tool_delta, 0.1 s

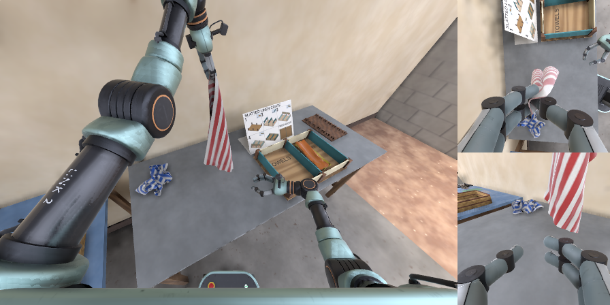R 132 667 389, -90 31 29, 31 0 95, 27, tips 0 -22 145, 12 21 147, -12 22 147. L -61 218 566, 15 96 23, 36 17 -92, 0, tips 0 4 144, 12 -1 147, -12 0 146. Base. Head 0 48. Camera 852, 0 74 67, 100 0 0

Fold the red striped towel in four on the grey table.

R500500500t500500501i500500500m500500499 L499503500500499502500t500473482i500522486m500522486 B500500500
